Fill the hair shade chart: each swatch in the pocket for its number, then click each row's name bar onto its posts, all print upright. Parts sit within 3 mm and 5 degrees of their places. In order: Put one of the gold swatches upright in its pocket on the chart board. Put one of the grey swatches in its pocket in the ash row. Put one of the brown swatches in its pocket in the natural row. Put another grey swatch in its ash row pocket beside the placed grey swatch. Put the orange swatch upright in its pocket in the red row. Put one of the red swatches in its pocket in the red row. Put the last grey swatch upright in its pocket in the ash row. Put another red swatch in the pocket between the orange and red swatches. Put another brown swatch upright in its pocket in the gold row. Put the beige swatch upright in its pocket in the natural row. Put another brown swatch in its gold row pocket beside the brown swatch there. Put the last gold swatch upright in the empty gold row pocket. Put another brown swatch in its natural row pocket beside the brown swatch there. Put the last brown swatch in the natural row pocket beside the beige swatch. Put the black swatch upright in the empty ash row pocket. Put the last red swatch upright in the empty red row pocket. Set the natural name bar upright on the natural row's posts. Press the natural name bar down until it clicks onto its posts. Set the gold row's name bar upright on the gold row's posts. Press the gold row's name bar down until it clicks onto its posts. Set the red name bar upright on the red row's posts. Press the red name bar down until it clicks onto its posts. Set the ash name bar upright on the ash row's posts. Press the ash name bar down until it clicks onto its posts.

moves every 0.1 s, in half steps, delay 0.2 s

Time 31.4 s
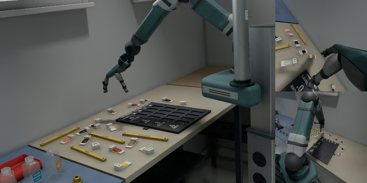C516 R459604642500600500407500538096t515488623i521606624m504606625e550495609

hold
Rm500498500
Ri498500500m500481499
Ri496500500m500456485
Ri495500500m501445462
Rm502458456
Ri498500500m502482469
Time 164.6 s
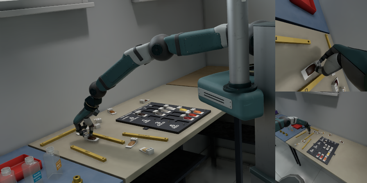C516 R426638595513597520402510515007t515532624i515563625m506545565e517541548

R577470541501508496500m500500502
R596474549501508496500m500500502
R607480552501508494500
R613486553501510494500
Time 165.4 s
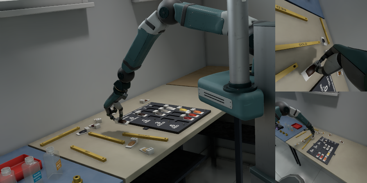C516 R470629615523595520406517528006t515532625i515563625m507544567e531510559

R619502546500512492500i501493498m500501498
R619504544500510492500
R617508544502510492500
R606512539501510494500
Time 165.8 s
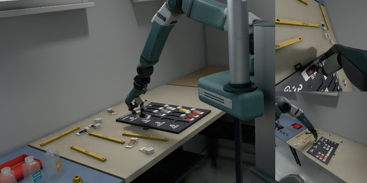C516 R496629624530594518409522536007t515532624i515562625m507545565e541503566

R591518532499510494500
R567520523499508496500
R544520516
R523516509500502498500
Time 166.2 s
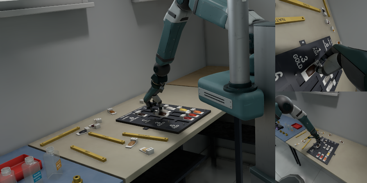C516 R513633630534593516413524542007t515532624i515562625m507545565e549503572

R509510504
hold
hold
hold
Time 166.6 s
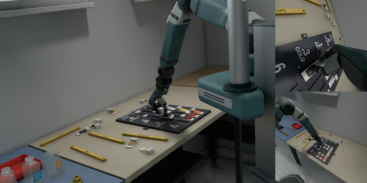C516 R515635630534593516413525542007t515532624i515562625m507545565e550504573

hold
R500506502497496495500
R500512502495494493500
R500514502497496495500
R500514502
R497508503502498500500
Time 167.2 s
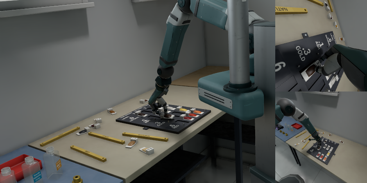C516 R515637631537592515413529539007t515532624i515562625m507545565e549506574

R496502501505498503500
R498500498510500508500
R501500494514502511500t502508498i501495499
R499500494506508510500
